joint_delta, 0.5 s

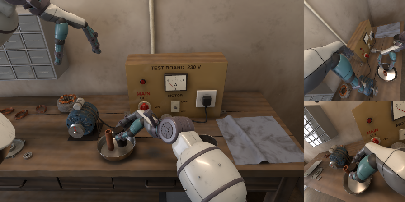R joints 96 21 -66 105 90 -47 43, 584 267 897, -61 59 -53, 70 72 -1, 32, tips 22 31 153, 30 82 154, 5 83 155. L joints 137 82 -57 123 91 -98 40, 549 407 1178, 0 0 -100, -100 0 0, 119, tips 21 14 152, 30 -130 154, 6 -130 154. Torso joints 290. Camera 247 -300 1433, 56 63 -53, 73 -68 -4

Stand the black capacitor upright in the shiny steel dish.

R487502498500491511495485t503532490i499480494m501489496
